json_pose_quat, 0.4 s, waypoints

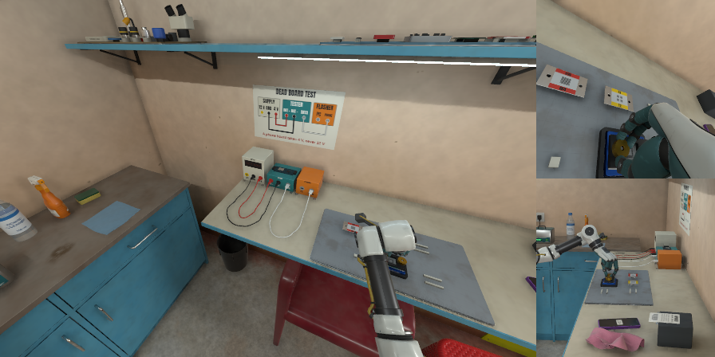R 522 -375 50, 0 0 -100, 69 -72 0, 16, tips 12 33 123, 24 65 125, 6 63 124, -10 42 56, -22 42 51. Base. Camera 84 0 653, 82 3 -57, 4 -100 0
{"arm": {"position": [0.522, -0.375, 0.050], "rotation": [0.002, 0.927, 0.374, 0.001], "gripper": 0.016, "thumb": [0.012, 0.033, 0.123], "index": [0.024, 0.065, 0.125], "middle": [0.006, 0.063, 0.124], "ring": [-0.010, 0.042, 0.056], "little": [-0.022, 0.042, 0.051]}, "base": [0.000, 0.000, 0.000]}

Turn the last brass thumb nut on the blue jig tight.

{"arm": {"position": [0.523, -0.375, 0.050], "rotation": [0.000, 0.923, 0.384, 0.000], "gripper": 0.018, "thumb": [0.012, 0.031, 0.123], "index": [0.025, 0.067, 0.125], "middle": [0.006, 0.065, 0.124], "ring": [-0.009, 0.042, 0.056], "little": [-0.021, 0.041, 0.052]}}
